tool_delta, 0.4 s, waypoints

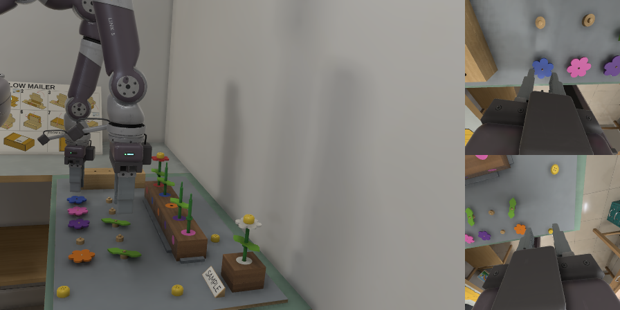R -178 308 771, 0 100 0, 35 0 -94, 40. L -402 427 1164, 0 100 0, 14 0 -99, 33. Base. Camera 491, 2 25 97, 100 -10 0

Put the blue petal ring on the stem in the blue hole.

R500500500 L500500505500500500532 B500500500
